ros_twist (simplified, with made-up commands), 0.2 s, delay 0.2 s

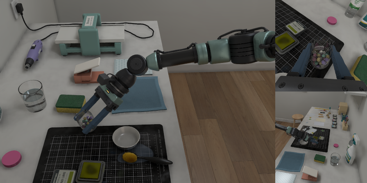R 602 297 81, 23 77 -59, 97 -21 11, 47. Camera 106 581 676, 52 -55 -65, -73 -68 -1

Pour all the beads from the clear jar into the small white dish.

twist: {linear: {x: -0.072, y: -0.132, z: 0.002}, angular: {x: -0.49, y: 0.00, z: 0.49}}
gripper: {position: 0.044}
